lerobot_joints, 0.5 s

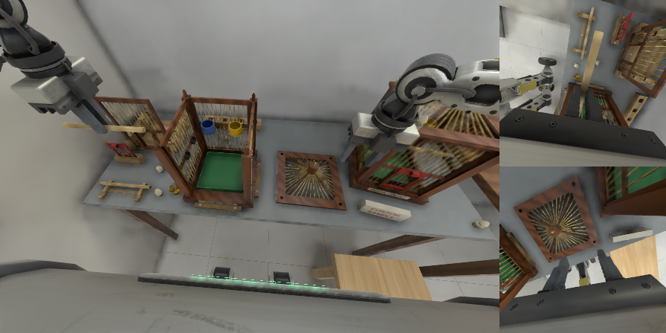R joints 101 60 -109 114 -89 79 64, 400 -258 202, 0 0 -100, -20 -98 0, 54. L joints 109 76 -100 111 -83 97 -56, 381 359 295, 0 0 -100, 100 -2 0, 11. Torso joints 428. Base. Head 4 55. Camera 112 5 550, 57 4 -82, 7 -100 0
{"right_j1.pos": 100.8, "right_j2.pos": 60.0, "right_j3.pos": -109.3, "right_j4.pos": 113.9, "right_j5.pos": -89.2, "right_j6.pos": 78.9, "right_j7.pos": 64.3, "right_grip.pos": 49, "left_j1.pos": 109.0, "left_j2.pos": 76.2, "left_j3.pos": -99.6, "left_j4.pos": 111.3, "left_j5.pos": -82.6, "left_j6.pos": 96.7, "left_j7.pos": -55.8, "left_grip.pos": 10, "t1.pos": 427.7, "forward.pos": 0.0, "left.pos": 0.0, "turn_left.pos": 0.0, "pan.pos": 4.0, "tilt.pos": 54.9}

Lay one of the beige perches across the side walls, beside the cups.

{"right_j1.pos": 100.9, "right_j2.pos": 60.1, "right_j3.pos": -109.3, "right_j4.pos": 113.9, "right_j5.pos": -89.2, "right_j6.pos": 78.9, "right_j7.pos": 64.3, "right_grip.pos": 49, "left_j1.pos": 112.7, "left_j2.pos": 52.4, "left_j3.pos": -96.4, "left_j4.pos": 102.0, "left_j5.pos": -73.9, "left_j6.pos": 98.5, "left_j7.pos": -40.9, "left_grip.pos": 0, "t1.pos": 427.4, "forward.pos": 0.1, "left.pos": 0.0, "turn_left.pos": 0.0, "pan.pos": 4.0, "tilt.pos": 54.9}
